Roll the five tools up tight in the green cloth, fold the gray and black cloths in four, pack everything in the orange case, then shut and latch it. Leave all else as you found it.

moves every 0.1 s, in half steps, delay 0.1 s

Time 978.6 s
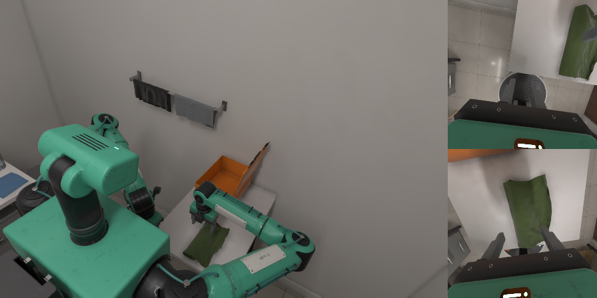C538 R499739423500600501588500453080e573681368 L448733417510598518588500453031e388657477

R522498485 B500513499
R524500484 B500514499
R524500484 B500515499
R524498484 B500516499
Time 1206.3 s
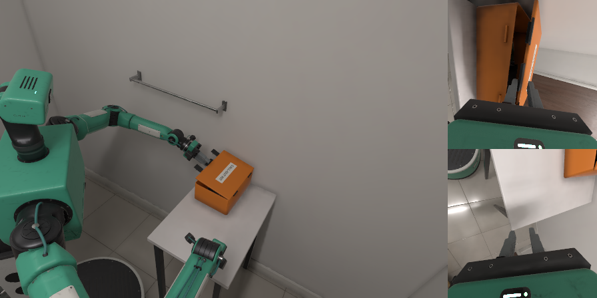C538 R515726378520591537543458580030e464664274 L499723513583544465538410477022e364692557

hold
hold
hold
L497502497500500497500
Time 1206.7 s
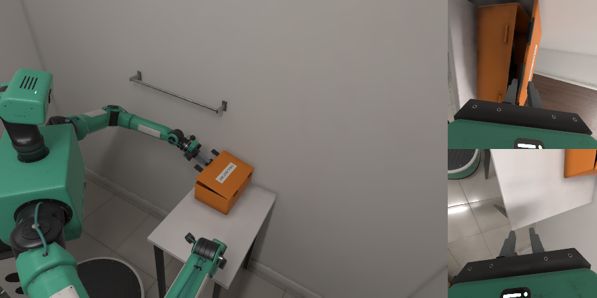C538 R515726378520591537543458580030e464664274 L499723513583544465538410477022e364692557

L496506499
L496508499
L494508500499500499500
L494508500
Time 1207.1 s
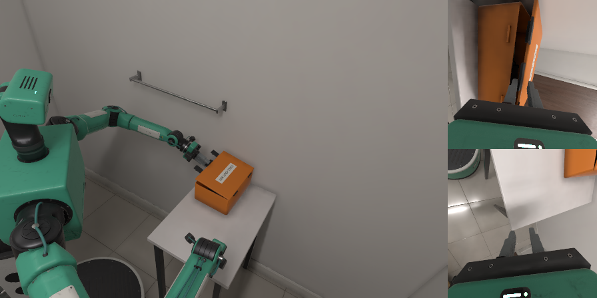C538 R515726378520591537543458580030e464664274 L499725513584543465537410477022e363693556

L497508500500500497500
L497508500
L496510499
L494508500499500499500
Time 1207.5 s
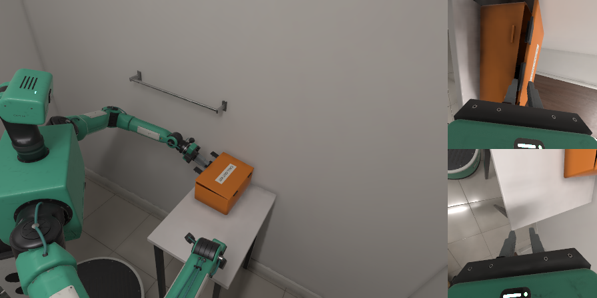C538 R515726378520591537543458580030e464664274 L498727513584541465535409478022e363694556

L494508500
L497508500500498497500
L497508500500500497500
L497508500499500499500
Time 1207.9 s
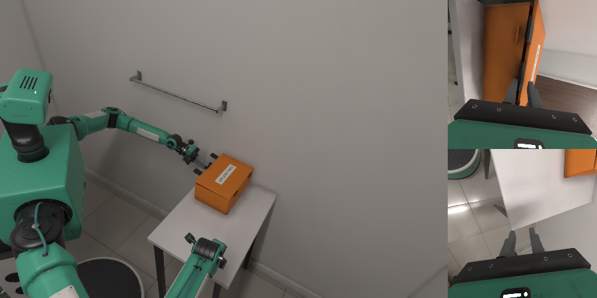C538 R515726378520591537543458580030e464664274 L498729513585540465534409478022e362695556

L497508500499500499500
L499508499500500497500
L499508499500500497500
L496508499499500499500
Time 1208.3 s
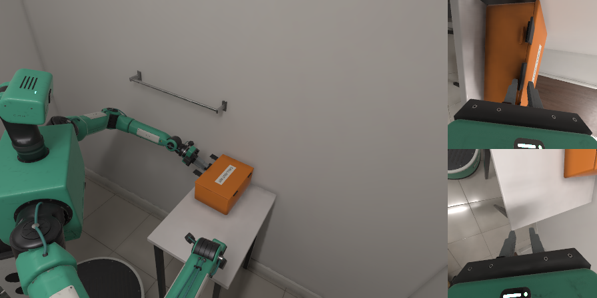C538 R515726378520591537543458580030e464664274 L498732514585539465533408479022e362696555

L497508500499500499500
L497508500
L497506500499500499500
hold
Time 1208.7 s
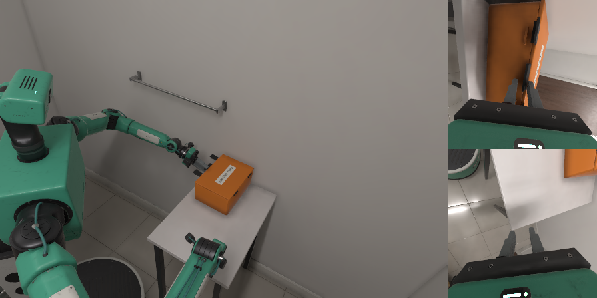C538 R515726378520591537543458580030e464664274 L497734514586537464532407480022e361697555

hold
hold
hold
hold
hold
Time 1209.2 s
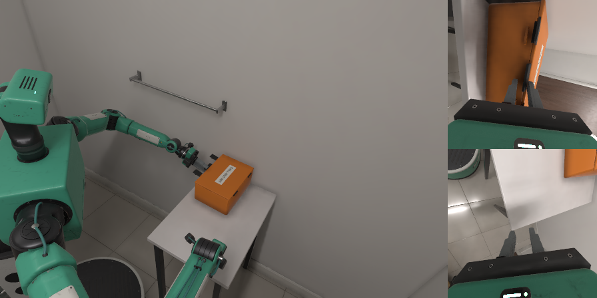C538 R515726378520591537543458580030e464664274 L497734514586537464531407480022e361698555

hold
hold
hold
hold
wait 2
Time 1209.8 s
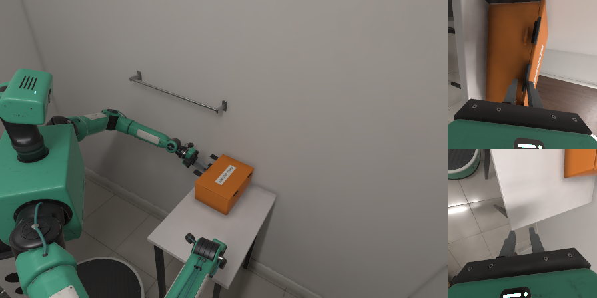C538 R515726378520591537543458580030e464664274 L497734514586537464531407480022e361698555

hold
hold
hold
hold
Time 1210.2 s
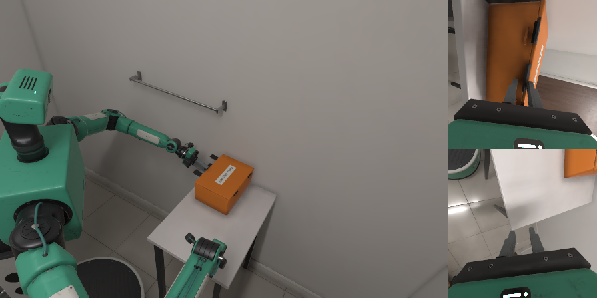C538 R515726378520591537543458580030e464664274 L497734514586537464531407480022e361698555

hold
hold
hold
R498492526 L494500500
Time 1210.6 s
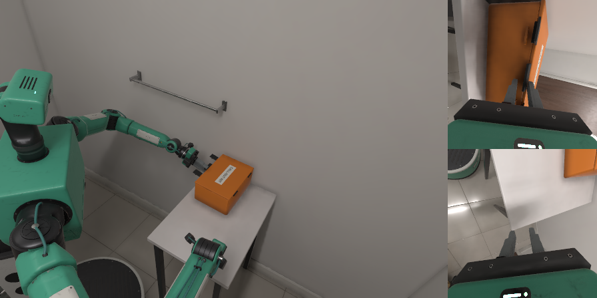C538 R515726378520591537543458580030e464664274 L497734514586537464531407480022e361698555

R498486554500500500497 L493500502
R499486565 L490500504
R497486564 L490498504
R497484561 L490498504
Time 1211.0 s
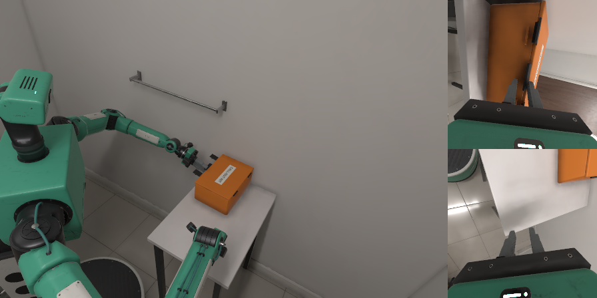C538 R515724389520591537543458580030e470665281 L496734514586537464532407480022e360697555

R497484561 L490498502
R497484561500500500497 L490496502
R497486561e537494554 L490496502
R499486562500500500497 L492496503
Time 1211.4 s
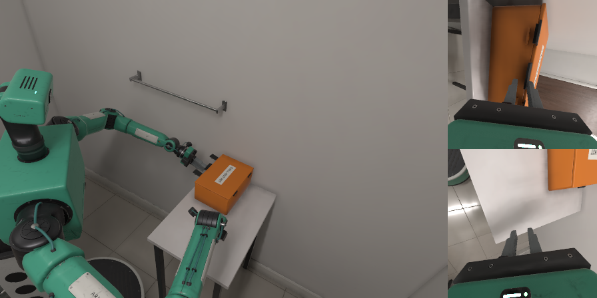C538 R515721403520591537543458580024e478666291 L495734515586537464532407480022e359697555

R499484562 L492496503
R498486559501500499497 L493496502
R498486559 L492496500
R498484559500500500497 L492496500
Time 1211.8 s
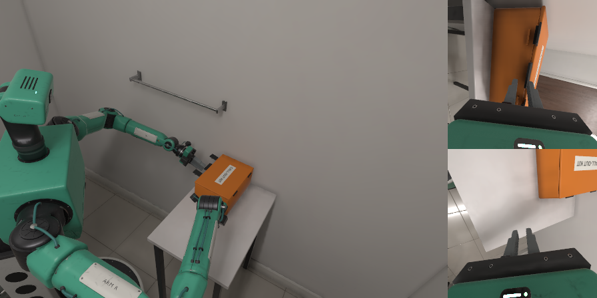C538 R515718417520591537543458580018e485665304 L493733516586537464532407480022e357696556

R497486561 L493494502501500501497
R497492567500500500497e524496570 L494490500
R500498572e523494574 L496486496500500500500
R499502574 L494486494
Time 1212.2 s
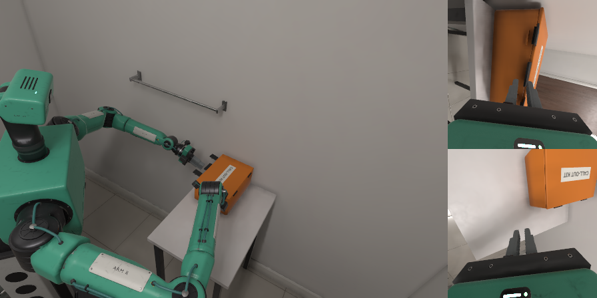C538 R515716431519591537543458580012e491664317 L492732516585538464532408479019e356695556

R497502575501500499497 L494484494500500500495
R497502575 L494484494
R499502574 L496484493e502488504
R499502574 L496484493
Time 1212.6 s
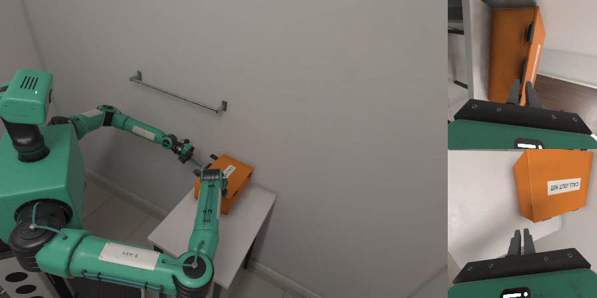C538 R515717449520591537543458580007e494664334 L491729516585538464532408480014e355693557

R499502574500500500497 L496482493500500500496
R499500574 L497482494
R499500574 L496484496
R497502572e493500577 L494484494
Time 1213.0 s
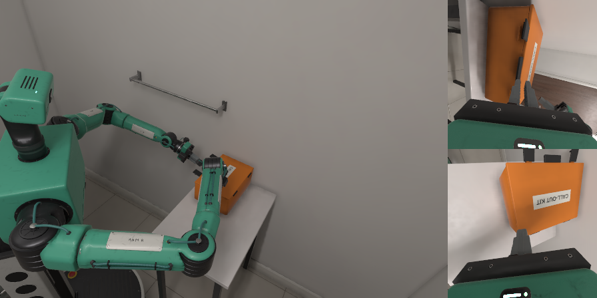C538 R515718466519591537543459580000e495665351 L491726515586538464532408480009e355691558

R499502571 L494484492
R501506559 L493490482
R501514545 L490498473500500500497
R502516538 L488500469
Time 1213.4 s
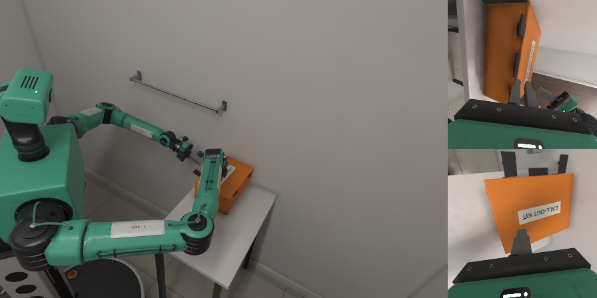C538 R515720480519591536543459580000e493666367 L489724513586538464532408480009e354690558

R502514538 L488500469500500500497
R502516538 L488500469
R502516541 L487500471
R502516541 L487502471
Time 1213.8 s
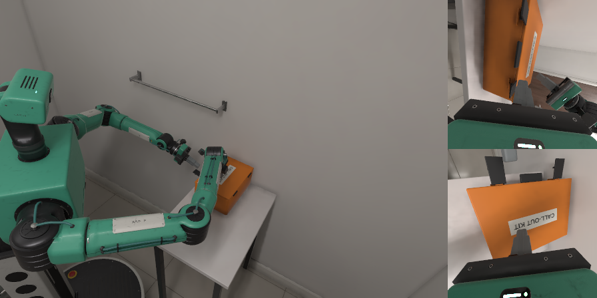C538 R516724490519591537543459580000e490668376 L487725507586538465533408480000e353693557

R501514537 L488500472
R500508520 L493498482
hold
L500496494
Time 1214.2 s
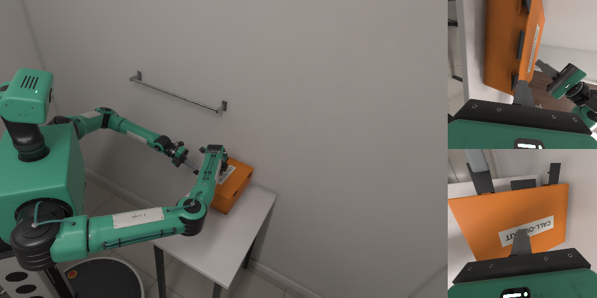C538 R517727497520591537543458580000e487670385 L485725503586538465533408480000e352696556

hold
hold
hold
L498498496
L500498494
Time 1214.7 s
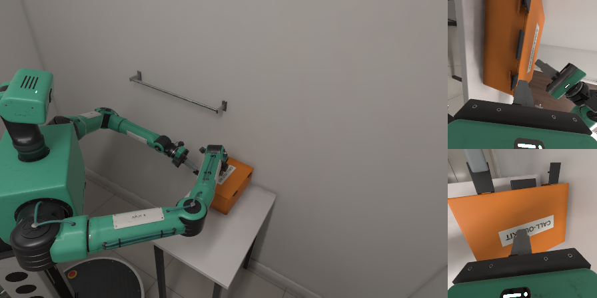C538 R517727496520591537543458580000e487670385 L485725503585538465533408480000e352696556

hold
hold
hold
hold
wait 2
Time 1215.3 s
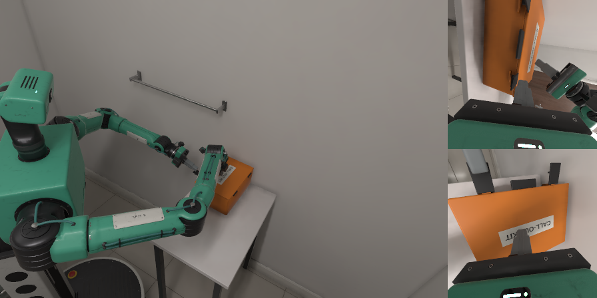C538 R517727496520591537543458580000e487670385 L486725503586538465533408480000e353697556

hold
hold
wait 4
R499500499
R499504499
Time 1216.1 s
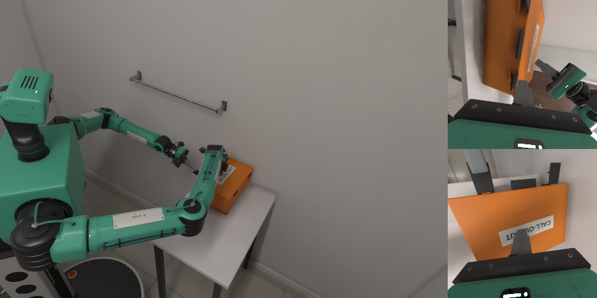C538 R517727496520591537543458580000e487670385 L486725503586538465533408480000e352697556

R500508497
R498508496
R497506497
R499506499
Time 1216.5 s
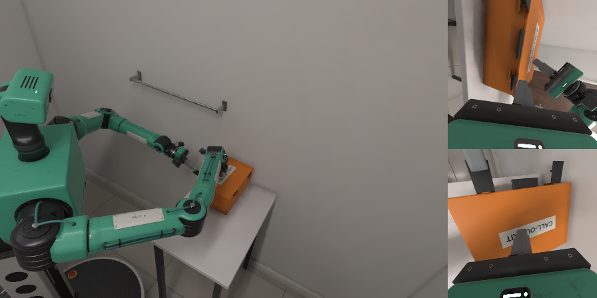C538 R517729496520591537543458580000e487672385 L486725503585538465533408480000e352697556

hold
hold
hold
hold
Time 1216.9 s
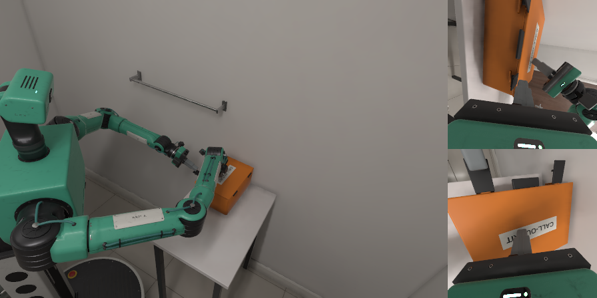C538 R517730497520591537543458580000e487672385 L486725503586538465533408480000e352697556

R498498496
R498496496
R498496496
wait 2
R498500496
R498504496
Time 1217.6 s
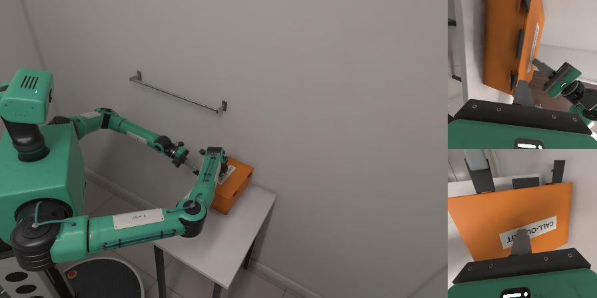C538 R517730496520591537543458580000e487672385 L486725503585538465533408480000e352697556

R499510499
R499512499
R497512497
R498512496
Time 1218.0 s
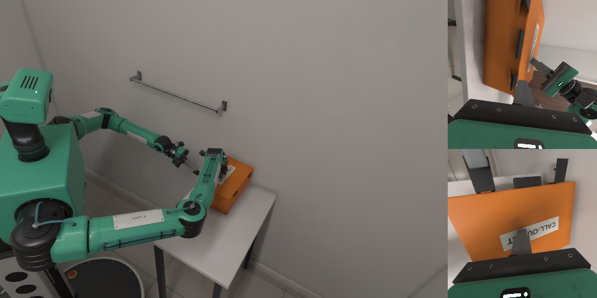C538 R517732496520591537543458580000e487673385 L486725503586538465533408480000e353697556

R498514496
hold
hold
hold
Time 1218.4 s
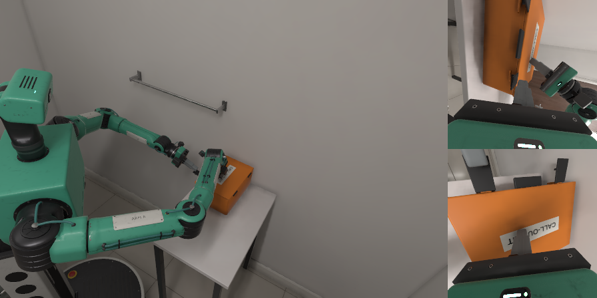C538 R517732496520590538542457580000e487674385 L485725502586538465533408480000e353697556

L500498497
R498514496
hold
L500498497
L500500497
L500504497
L499508499
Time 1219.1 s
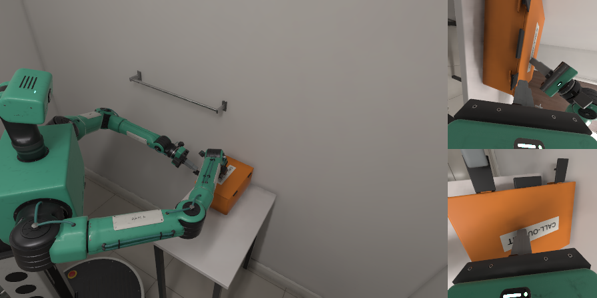C538 R517732496520590538542457580000e487674385 L486725502586538465532408480000e353697556

L499510499
L499510499
L497510497
L497510497
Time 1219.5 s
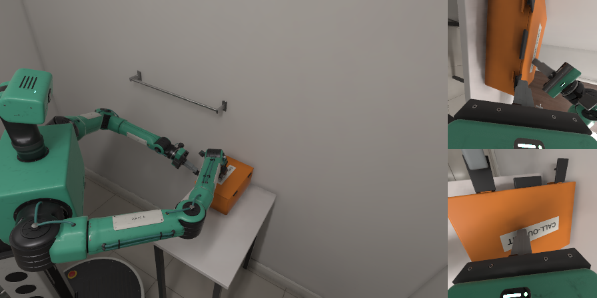C538 R517732496520590538542457580000e487674385 L485728503586538465532408480000e353698555

L499510499
L499510499
L499510499
L499510499
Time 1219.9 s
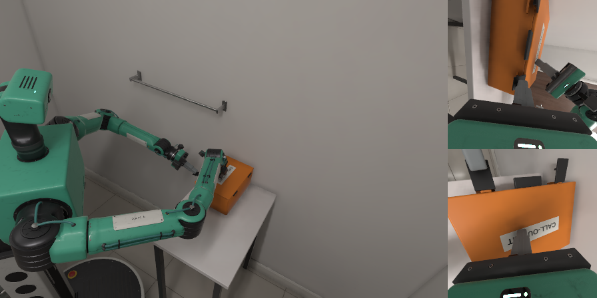C538 R517732496520590538542457580000e487674385 L485730503586538464532408480000e352698555

L499510499
L497510497
L500510497
L501510496
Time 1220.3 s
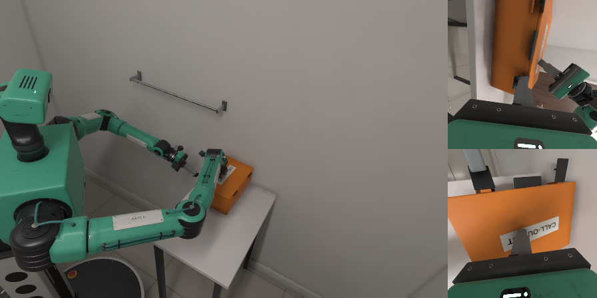C538 R517732496520590538542457580000e487674385 L485733503586538465532408480000e352699555

L501510496
L501508496
L504508496
L504510496
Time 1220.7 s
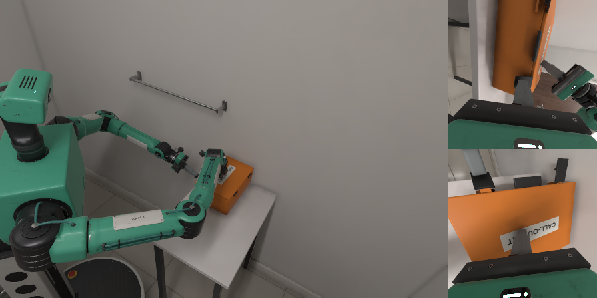C538 R517732496520590538542457580000e487674385 L485735502586538464532408480000e352700554

L501510496
L500508497501500499500
L503506497
L504506496
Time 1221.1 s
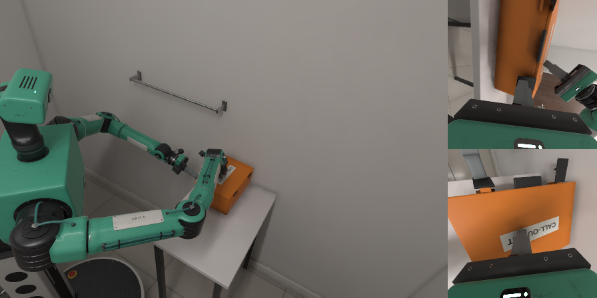C538 R517732496520590538542457580000e487674385 L486737502586537465532407480000e353702553

L504504496
L501504496
L501504496
L504504496
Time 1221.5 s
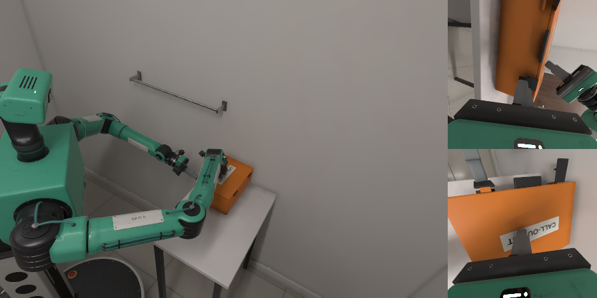C538 R517732496520590538542457580000e487674385 L486739502586537465532407479000e354703553

L504506496
hold
L500502497
hold
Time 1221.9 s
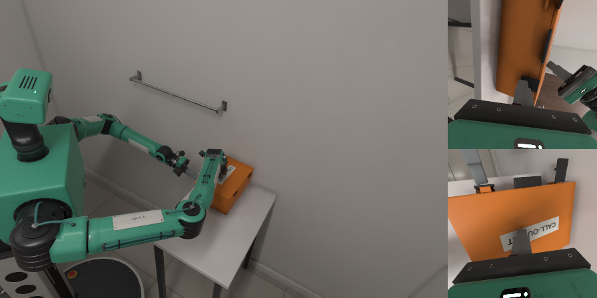C538 R517732496520590538542457580000e487674385 L487740501586537465532407479000e354704552

hold
hold
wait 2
L501500499
L503500497
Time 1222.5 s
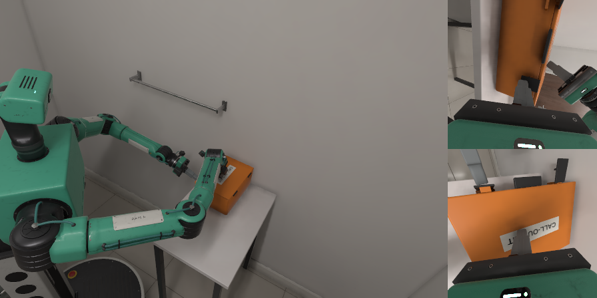C538 R517732496520590538542457580000e487674385 L487740501586537465532407480000e354704552

hold
L501500496
L503500494
L504500496497500500500
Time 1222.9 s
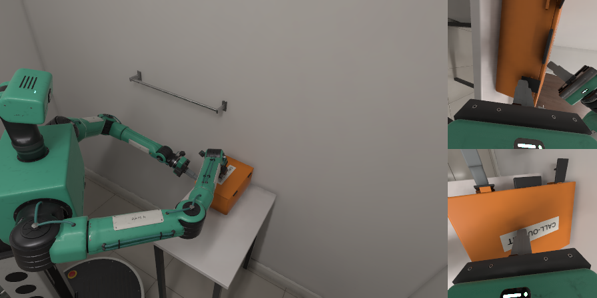C538 R517732496520590538542457580000e487674385 L488741501586537465532407479000e355704552

L503500497
L503500497
hold
L503502497
hold
L503502497501500501500
